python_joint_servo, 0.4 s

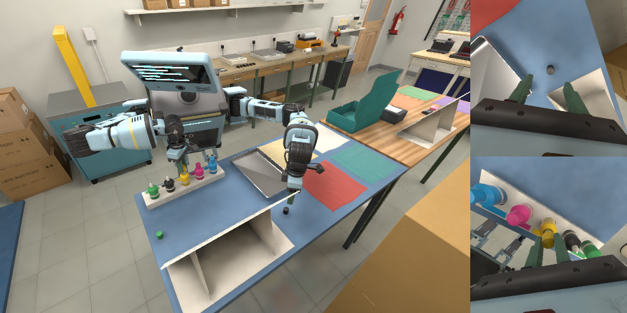R joints 138 31 -89 125 108 -90 34, 367 -88 129, -1 0 -100, 86 -50 0, 22. L joints 132 38 -96 69 -82 94 -88, 629 298 108, 0 0 -100, 87 -49 0, 60. Torso joints 348. Base. Camera 1089 -61 740, -75 22 -63, 29 96 -1
right.servo_j([2.413, 0.535, -1.546, 2.177, 1.888, -1.573, 0.602])
right.gripper.move(0.022)
left.servo_j([2.309, 0.657, -1.673, 1.207, -1.436, 1.638, -1.532])
left.gripper.move(0.060)
torso.move(0.348)
base.move(0.000, 0.000, 0.000)

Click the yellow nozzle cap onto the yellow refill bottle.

right.servo_j([2.397, 0.535, -1.558, 2.186, 1.865, -1.562, 0.606])
right.gripper.move(0.000)
